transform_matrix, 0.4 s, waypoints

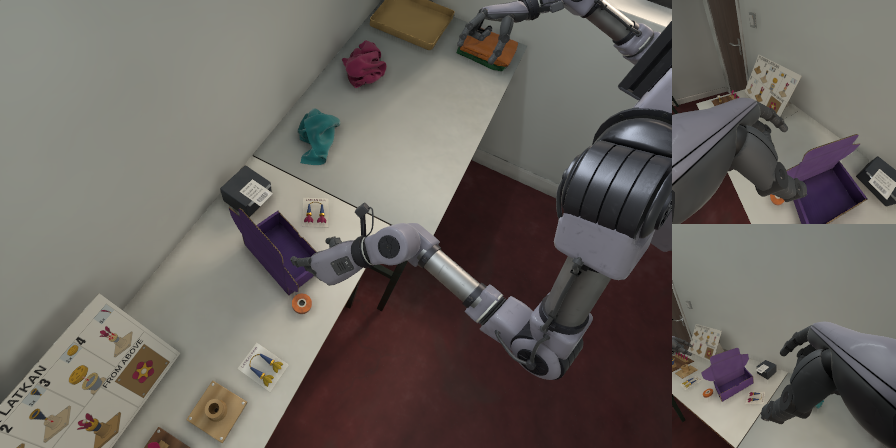R 442 -228 538, -8 64 -76, 87 42 25, 51, tips 15 2 125, 25 91 125, 5 43 74, -11 40 66, -27 38 60. L 389 377 349, 61 -14 -78, -15 -99 6, 52, tips 15 -1 124, 25 -91 125, 5 -44 74, -11 -40 66, -27 -38 60. Base. Camera 100 690 1243, 30 -39 -87, -72 -70 7
right matrix: -0.480 0.873 -0.084 0.442 0.643 0.416 0.643 -0.228 0.596 0.254 -0.761 0.538; gripper: 0.051; thumb: 0.015 0.002 0.125; index: 0.025 0.091 0.125; middle: 0.005 0.043 0.074; ring: -0.011 0.040 0.066; little: -0.027 0.038 0.060
left matrix: 0.780 -0.148 0.608 0.389 -0.081 -0.987 -0.136 0.377 0.621 0.057 -0.782 0.349; gripper: 0.052; thumb: 0.015 -0.001 0.124; index: 0.025 -0.091 0.125; middle: 0.005 -0.044 0.074; ring: -0.011 -0.040 0.066; little: -0.027 -0.038 0.060
base: 0.000 0.000 0.000

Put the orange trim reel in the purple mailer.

right matrix: -0.480 0.873 -0.085 0.442 0.643 0.416 0.643 -0.228 0.597 0.254 -0.761 0.536; gripper: 0.050; index: 0.025 0.091 0.126; middle: 0.005 0.043 0.075
left matrix: 0.802 0.092 0.590 0.383 0.118 -0.993 -0.006 0.395 0.585 0.075 -0.807 0.322; gripper: 0.051; index: 0.025 -0.092 0.125
